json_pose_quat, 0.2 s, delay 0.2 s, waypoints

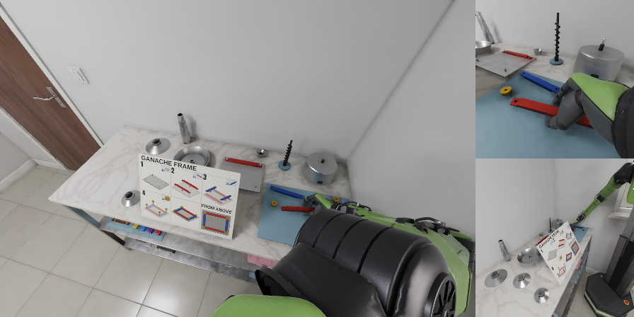R 235 -537 23, 35 39 -85, 75 -67 0, 20, tips 16 23 125, 15 71 125, 6 43 74, -10 40 66. Base. Head -38 48. Camera 112 -49 806, 53 -41 -74, -62 -79 0
{"arm": {"position": [0.235, -0.537, 0.023], "rotation": [0.110, -0.878, -0.394, -0.249], "gripper": 0.020, "thumb": [0.016, 0.023, 0.125], "index": [0.015, 0.071, 0.125], "middle": [0.006, 0.043, 0.074], "ring": [-0.010, 0.040, 0.066]}, "base": [0.000, 0.000, 0.000], "head": [-0.663, 0.839]}

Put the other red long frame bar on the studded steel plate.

{"arm": {"position": [0.235, -0.537, 0.021], "rotation": [0.113, -0.876, -0.394, -0.253], "gripper": 0.009, "thumb": [0.015, 0.031, 0.125], "index": [0.015, 0.064, 0.125]}}
